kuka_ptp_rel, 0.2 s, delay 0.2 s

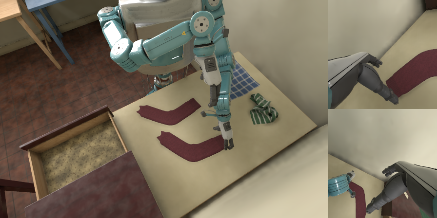R joints 103 -4 -62 73 52 -107 65, 521 57 463, 0 0 -100, 100 -1 0, 96, tips 15 -12 123, 21 105 124, 4 106 125. L joints 45 13 -37 76 8 -75 42, 611 163 104, 0 0 -100, -99 -17 0, 96, tips 15 12 123, 21 -105 124, 4 -106 125. Torso joints 370. Base. Camera 836 -164 1005, -46 8 -89, 24 97 -3

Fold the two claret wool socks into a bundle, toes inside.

R: PTP_REL {A1 0.45, A2 4.21, A3 -8.79, A4 5.26, A5 3.68, A6 2.75, A7 10.31}
R: GRIP(67.4)
R: SET_thumb({thumb_x 0.2, thumb_y 6.4, thumb_z 0.3})
R: SET_index({index_x -0.1, index_y -7.9, index_z 0.2})
R: SET_middle({middle_x 0.1, middle_y -7.6, middle_z 0.0})
L: PTP_REL {A1 -0.08, A2 -0.13, A3 -0.09, A4 -0.80, A5 -0.10, A6 0.76, A7 0.01}
L: GRIP(67.3)
L: SET_thumb({thumb_x 0.2, thumb_y -6.4, thumb_z 0.3})
L: SET_index({index_x -0.1, index_y 7.9, index_z 0.2})
L: SET_middle({middle_x 0.0, middle_y 7.6, middle_z 0.0})
SET_torso({t1 1.5})
